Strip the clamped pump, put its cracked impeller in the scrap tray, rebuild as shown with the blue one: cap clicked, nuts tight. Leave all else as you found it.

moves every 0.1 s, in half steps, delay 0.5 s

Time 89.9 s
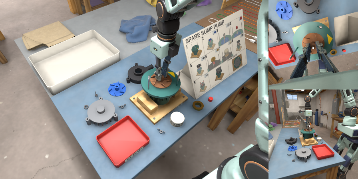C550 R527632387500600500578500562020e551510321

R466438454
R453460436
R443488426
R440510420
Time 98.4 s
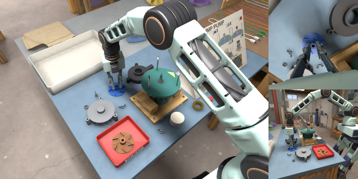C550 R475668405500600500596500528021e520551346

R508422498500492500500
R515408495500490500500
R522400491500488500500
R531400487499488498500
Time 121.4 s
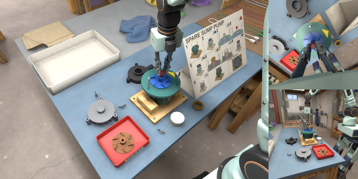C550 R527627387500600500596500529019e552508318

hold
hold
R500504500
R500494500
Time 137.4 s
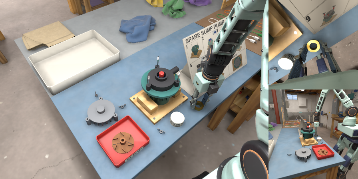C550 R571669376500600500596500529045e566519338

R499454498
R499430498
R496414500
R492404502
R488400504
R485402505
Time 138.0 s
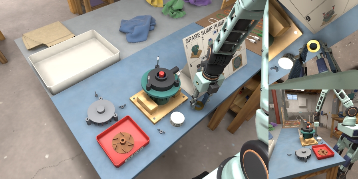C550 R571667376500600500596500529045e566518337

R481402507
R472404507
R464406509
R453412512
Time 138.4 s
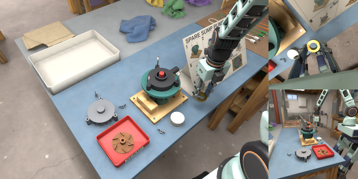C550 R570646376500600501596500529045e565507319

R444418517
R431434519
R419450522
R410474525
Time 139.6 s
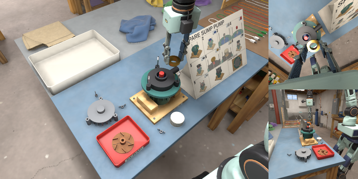C550 R532611386501600500596499529045e556505312

R502504499
hold
hold
R500500500
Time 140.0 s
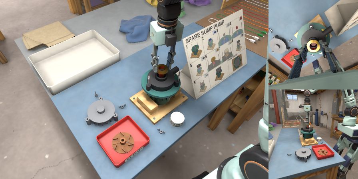C550 R526622388501600500596499529045e553507317

R500502500
R500504500
R500506500
R500508500
R500508500
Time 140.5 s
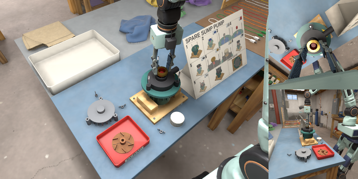C550 R526624388500600500596500529045e553508317

R499508498
R501508497
R500508500
hold
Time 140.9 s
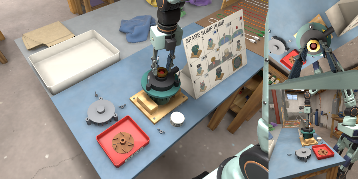C550 R526626388500600500596500529045e553508318

R500502500
hold
hold
R500502500500500500513
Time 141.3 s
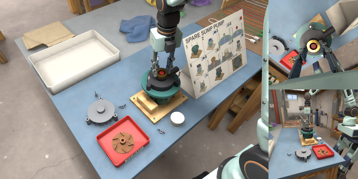C550 R526627388500600500596500529045e552508319

hold
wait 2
R502488499
R502466499
R504444491
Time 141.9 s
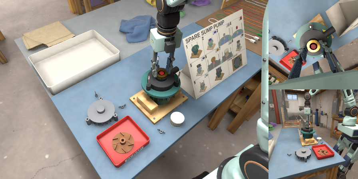C550 R526627388500600500596500529046e552508319

R512430479
R524436459500500500516
R537456439
R542488428
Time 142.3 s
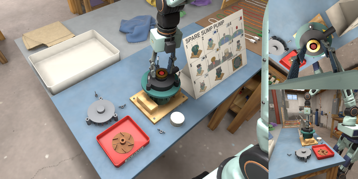C550 R526626388500600500596500529058e553508317

R545522424
R540554433
R534576443
R525590456
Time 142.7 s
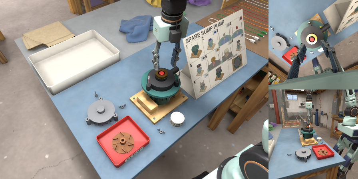C550 R529613383500600501596500529060e557503309

R518596469
R514602475
R510600484
R505594488
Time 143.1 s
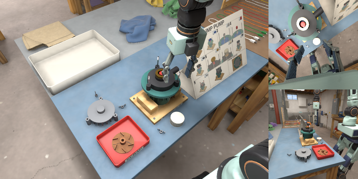C550 R540619365500600501596500529074e564500296

R504582494
R503566496
R500548500
R500526500
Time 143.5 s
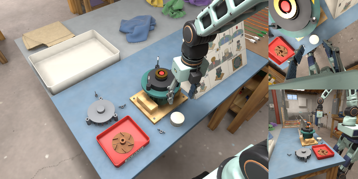C550 R544641359500600500596500529074e559503308

R500510500
hold
hold
R500516500
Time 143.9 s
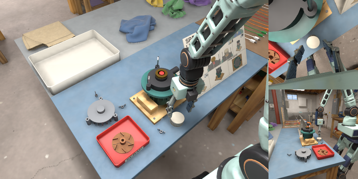C550 R544657357500600500596500529074e555508319

R500532500
R500534500
R499526498
R499514498
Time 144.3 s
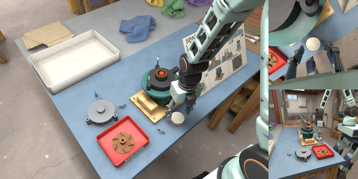C550 R544660357500600500596500529074e554510322

hold
hold
R500500500500500500475
hold
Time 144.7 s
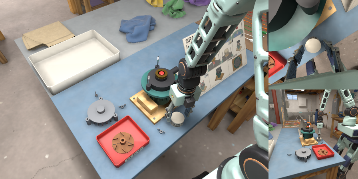C550 R544666357500600500596500529074e552513327

hold
hold
hold
hold
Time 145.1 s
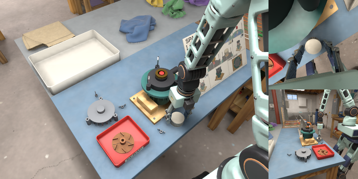C550 R544668357500600500596500529074e552514329

hold
hold
R501476502
R501450502
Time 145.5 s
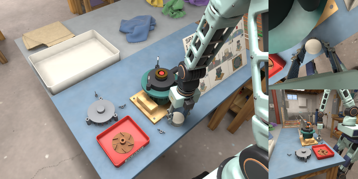C550 R544668357500600500596500529058e552514329

R500424500
R498408501
R496398506
R494392510
R492392515
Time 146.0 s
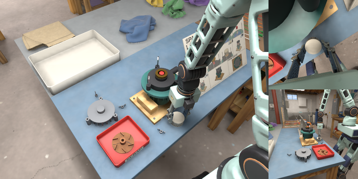C550 R544664358500600500596500529058e553511324

R489396519
R483396529
R478402538
R470416553
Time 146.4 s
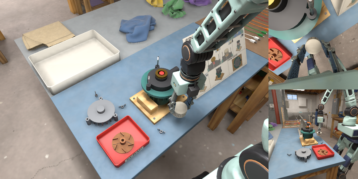C550 R544643358500600501596500529058e560502305

R463436565
R457472575
R452504579
R460534569
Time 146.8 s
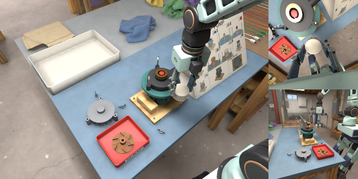C550 R541623362500600501596500529058e564499295

R469548551
R483546529
R492538511
R498520501
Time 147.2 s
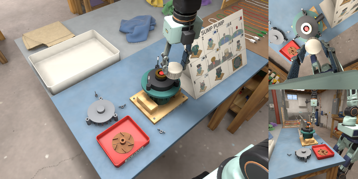C550 R534609376500600500596500529058e561501301

R500506500
hold
hold
R498502501
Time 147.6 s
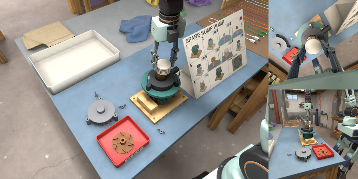C550 R527618387501600500596499529058e554506315

R498504501
R498506501
R500508500
R500510500
R500510500
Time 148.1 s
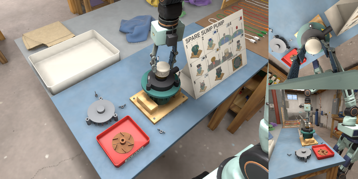C550 R527620387500600500596500529058e554507315

R500512500
R500512500
R500510500
R500510500
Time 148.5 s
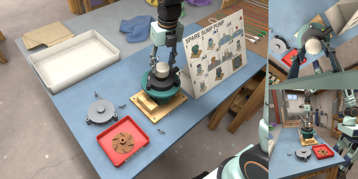C550 R526622387500600500596500529058e553507316

R499510498
R499510498
R500510500
R500510500
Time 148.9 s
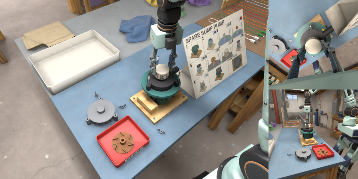C550 R526624387500600500596500529058e553508317

R500508500
hold
hold
R500502500498500501513
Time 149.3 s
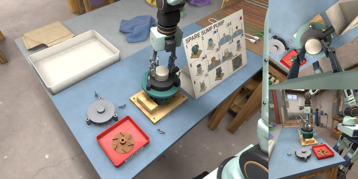C550 R526626387500600500596500529058e552508318

hold
hold
hold
hold
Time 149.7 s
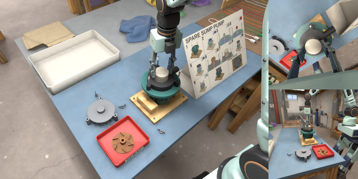C550 R526628387500600500596500529058e552508319

hold
R500488500
R502466499
R496452500
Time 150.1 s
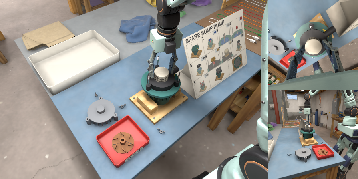C550 R526628387500600500596500529071e552509319

R484448504
R460462504500500500483
R430482503
R411504500
R396520493
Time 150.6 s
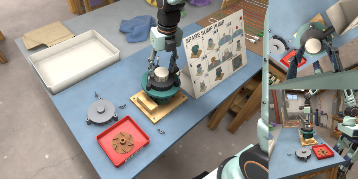C550 R526623387500600500596500529071e553507316

R397530486
R401538480
R407542475
R409548469
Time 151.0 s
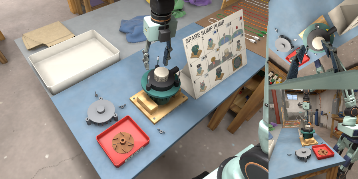C550 R518616388500600500596500529059e551507316

R412552466
R416556461
R424558460
R429564455
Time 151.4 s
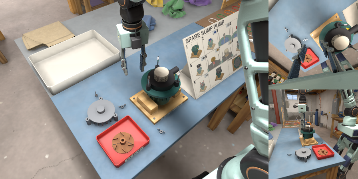C550 R493624384501600500596500529054e538515321

R439564459
R454564465
R469556473
R486542485
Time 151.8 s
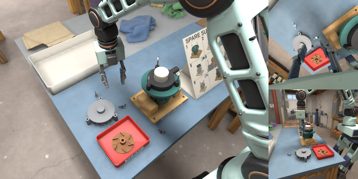C550 R474636376501600500596499529054e526522323

R495526494
hold
hold
hold
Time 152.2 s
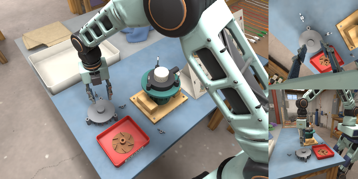C550 R462650368501600500596499529054e517529323

hold
R501514502
R501528502
R501530502
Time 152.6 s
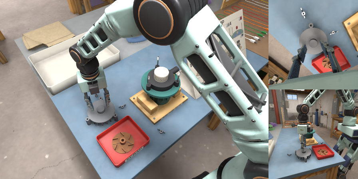C550 R460655366500600500596500529054e515530323

R500522500
R500510500
hold
R500500500500500500470
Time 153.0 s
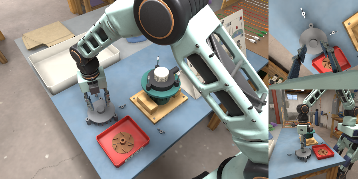C550 R461656366500600500596500529054e515531324

hold
hold
hold
hold
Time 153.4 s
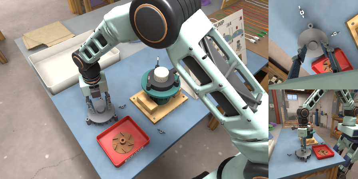C550 R461661367500600500596500529054e514533325

hold
hold
hold
R500478500
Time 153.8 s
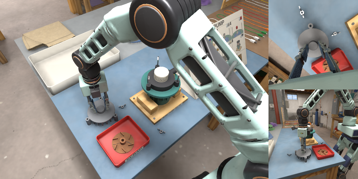C550 R461661367500600500596500529035e514533325

R503452501
R507424501
R513410503
R519402506
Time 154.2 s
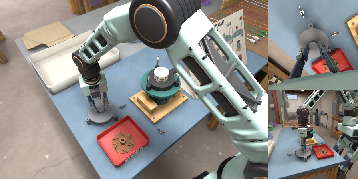C550 R461661367500600500596500529034e514533325

R527398509
R537402511
R547408514
R556414519
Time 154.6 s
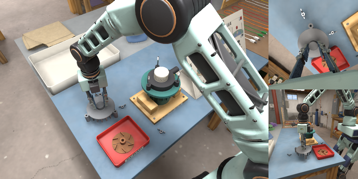C550 R462649367500600500596500529034e519526321

R566418521
R573428522
R579438523
R585446527
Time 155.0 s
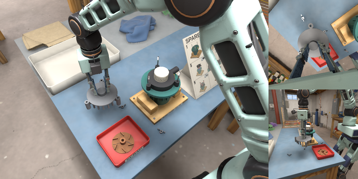C550 R468627369500600500596500529034e530516316

R589454527
R593464530
R597472530
R597484530
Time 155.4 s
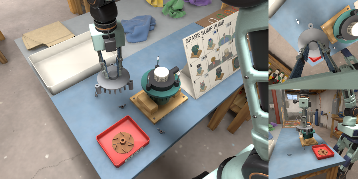C550 R484610374499600500596500529034e541509312

R595496529
R584512525
R566524521
R538530514
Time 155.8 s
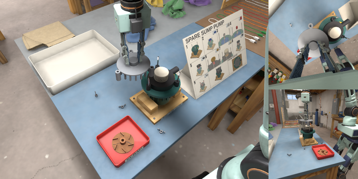C550 R501601379499600500596501529034e549505309

R514528506
R503518501
hold
hold
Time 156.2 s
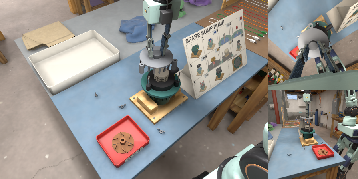C550 R521600385499600500596501529034e555504308

hold
R500498500
R500500500
R500502500
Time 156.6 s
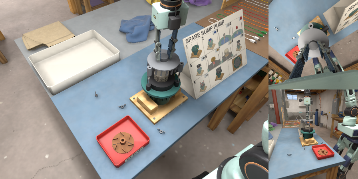C550 R527606387500600499596500529034e555504310

R500506500
R500508500
R500508500
R500508500
R501506497
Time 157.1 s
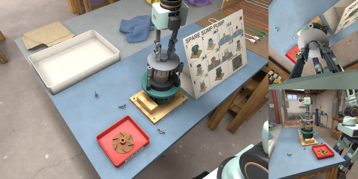C550 R527606387500600500596500529034e555504310

hold
R500500500
hold
hold
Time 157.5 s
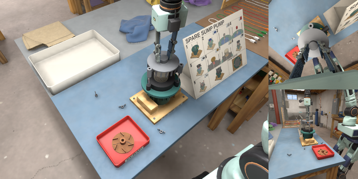C550 R527608387500600500596500529034e555505311

R500520500
R500540500
R500550500
R500546500
